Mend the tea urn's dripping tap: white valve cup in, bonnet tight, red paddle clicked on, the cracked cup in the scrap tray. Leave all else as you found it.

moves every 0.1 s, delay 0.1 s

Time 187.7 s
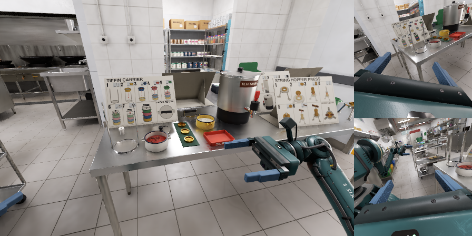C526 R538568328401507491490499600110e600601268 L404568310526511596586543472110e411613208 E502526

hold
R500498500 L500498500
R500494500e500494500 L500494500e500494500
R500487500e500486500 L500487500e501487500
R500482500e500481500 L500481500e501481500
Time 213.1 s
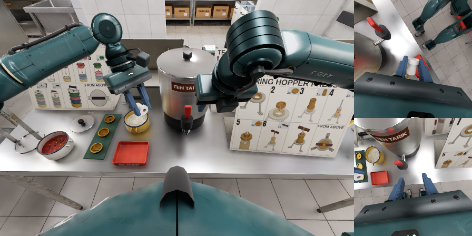C548 R523571324496590542600500508046e598539301 L478586327527592471426500432028e401549301 E500548

L517555488501499500500
L514555490e507522498
L512554491500499500500
L509552494
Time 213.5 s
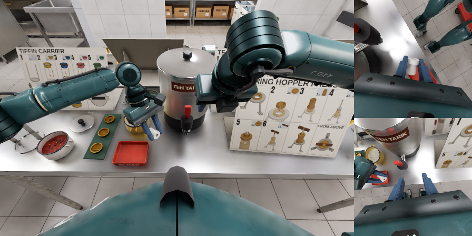C548 R523571324496590542600500508046e598539301 L484607323527592471427500431028e404560300 E500548

L505548496
L503540498
L501532499501500501500
L500523500
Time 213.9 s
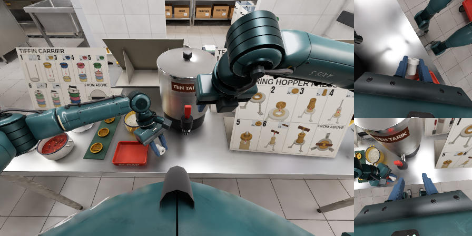C548 R523571324496590542600500508046e598539301 L488631320527592471428500431028e408570298 E500548

L499514500
L499507500
L500502500
hold
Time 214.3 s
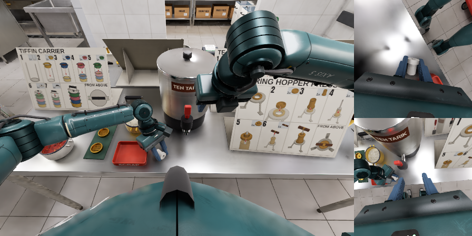C548 R523571324496590542600500508046e598539301 L488638320527592472427500431028e409573297 E500548

hold
L500500500
L500501500
L500503500
L500503500
L500503500
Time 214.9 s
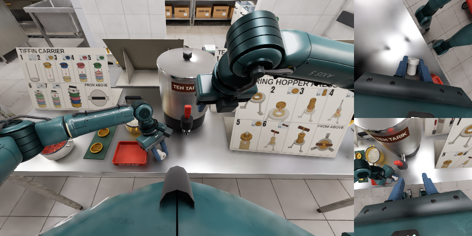C548 R523571324496590542600500508046e598539301 L488639320527592472428500431028e409573297 E500548

L500503500
L500503500
L500503500
L500503500
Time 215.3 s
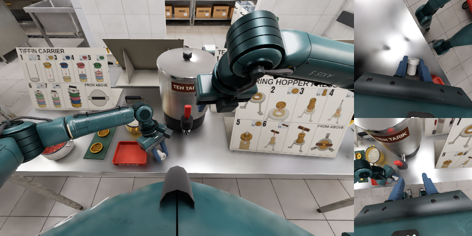C548 R523571324496590542600500508046e598539301 L488640320527592472428500431028e409574297 E500548

L500500500
hold
hold
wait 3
L500500500500500500515
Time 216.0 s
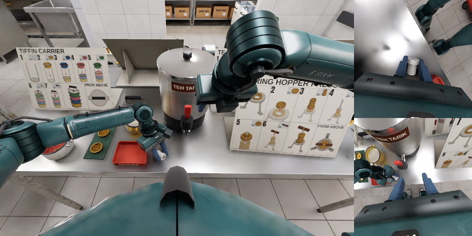C548 R523571324496590542600500508046e598539302 L488641320527592472428500431028e410574297 E500548

hold
hold
hold
hold
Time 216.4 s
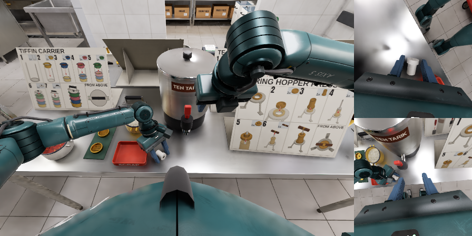C548 R523571324496590542600500508046e598539301 L488641320527592472428500431043e410574297 E500548

hold
hold
L500500500503500503500
L500500500507500507500
L500500501512500512500
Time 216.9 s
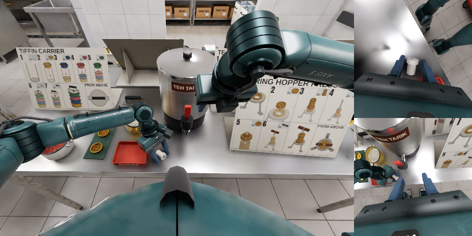C548 R523571324496590542600500508046e598539301 L488641320525593474428500431043e410574297 E500548

L500500501516500516500
L499500500519500520500
L499500500521500521500
L499499501520500520500
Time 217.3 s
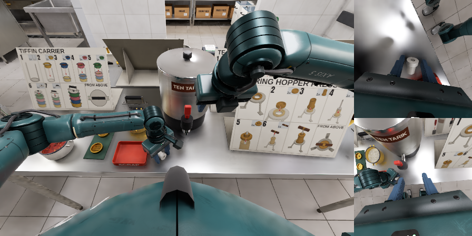C548 R523571324496590542600500508046e598539301 L488641320503600497427499431043e415571301 E500548

L499499502517500517500
L499499501512500511500
L500499500507500506500
L500500500503500503500
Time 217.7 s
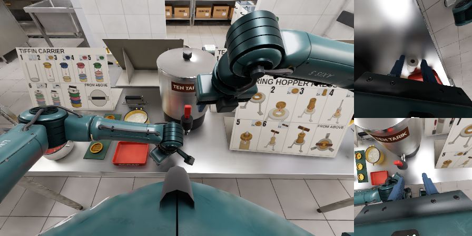C548 R523571324496590542600500508046e598539301 L487641321480596521428500431043e425570305 E500548

hold
hold
L500500500499500500478
hold
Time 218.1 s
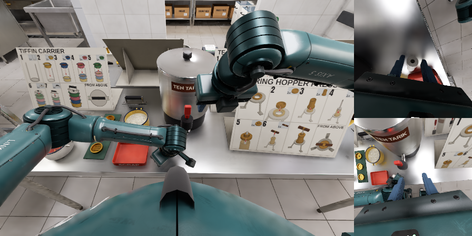C548 R523571324496590542600500508046e598539301 L487640321477594525428501431043e426570305 E500548

L500500500500500500500
hold
hold
hold
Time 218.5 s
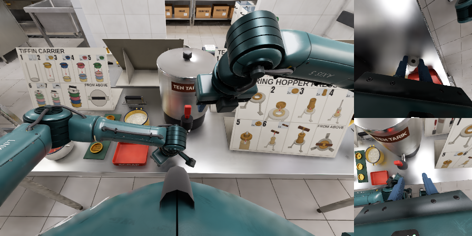C548 R523571324496590542600500508046e598539301 L487640321476594525428500431028e426570305 E500548

L500500500500500500492
L500495500
L500489500e499492503
L504486499498496493500
L509487498496491485500
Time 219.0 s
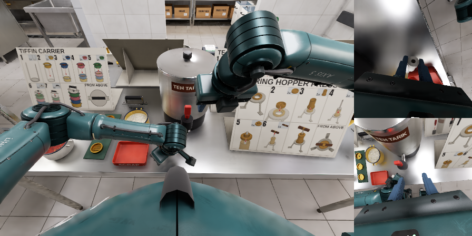C548 R523571324496590542600500508046e598539301 L488637320478594524428501431028e426569306 E500548

L512490498494486478500
L514492498493483473500
L516493498493482470500e467510481
L517494498493483470500
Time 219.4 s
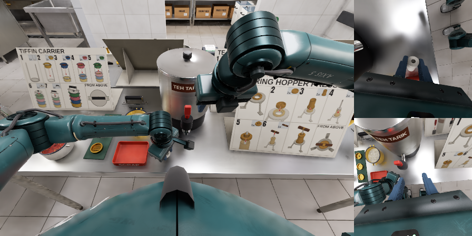C548 R523572324496590542600500508046e598539301 L493633319509599513449515415028e416571301 E500548

L516495498492483470500
L516496499492482470500
L515497499493482470500
L515499500493482471500
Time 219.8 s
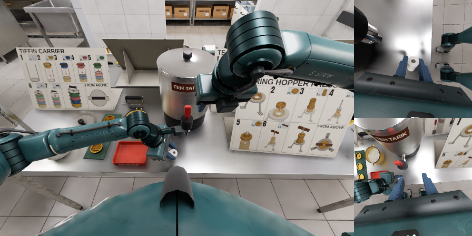C548 R523572324496590542600500508046e598539301 L501630318550586508483519403028e403578290 E500548

L515500500493482471500e485518471
L514501501493483471500
L511501501494485474500
L508501501496488480500
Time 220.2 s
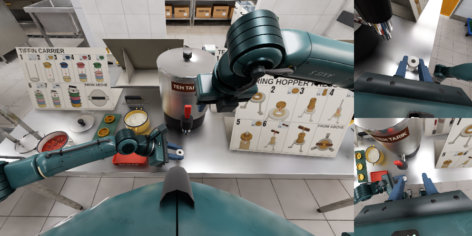C548 R523571324496590542600500508046e598539301 L508630318579559516515507401028e397586278 E500548

L505505501497492488500
L502510501499497495500
L500509500
hold
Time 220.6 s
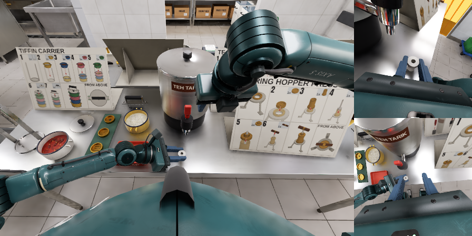C548 R523571324496590542600500508046e598539301 L509632319586547523525500403028e396590271 E500548

hold
hold
L501501500
L501502500
L500503500
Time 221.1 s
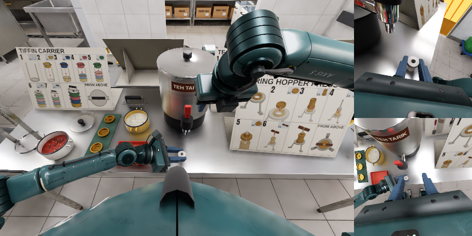C548 R523571324496590542600500508046e598539301 L509633319585547522525500403028e397591271 E500548

L500503500
L500504499
L500504499
L500500500
